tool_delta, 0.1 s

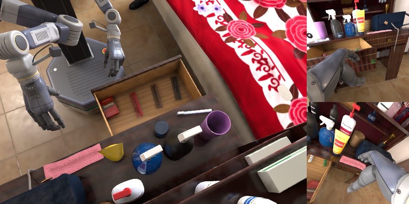R -275 728 229, 15 99 -2, 25 -6 -97, 96, tips 15 -12 123, 21 106 124, 4 106 125, -13 107 122, -28 104 102. L -169 983 507, -33 76 -55, -48 37 79, 60, tips 14 -10 124, 24 -84 125, 6 -84 125, -9 -40 66, -21 -39 60. Camera 1079, 4 94 33, 100 -5 0

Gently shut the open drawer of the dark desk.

R500500500 L484495522505500502499t500500500i500500500m500500500r500500500l500500500
